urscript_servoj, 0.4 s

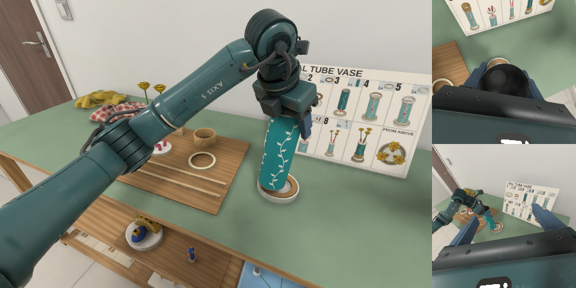R joints 30 91 36 118 -65 72 12, 342 -310 456, 83 48 -29, 51 -86 5, 110. L joints 81 8 -52 87 -118 98 25, 530 -43 203, 38 -34 -86, -66 -75 0, 67. Torso joints 251. Base. Head 14 34. Camera 115 22 417, 80 20 -56, 25 -97 0
servoj([0.5181, 1.5940, 0.6252, 2.0667, -1.1409, 1.2546, 0.2031]) # right
rq_move(0) # right
servoj([1.4180, 0.1374, -0.9095, 1.5246, -2.0582, 1.7178, 0.4345]) # left
rq_move(99) # left
set_torso([0.251])
set_base([0.000, 0.000, 0.0000])
set_head([0.2508, 0.6003])

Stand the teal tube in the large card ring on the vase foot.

servoj([1.4212, 0.1243, -0.9163, 1.4949, -2.0638, 1.7047, 0.4238]) # left
rq_move(113) # left
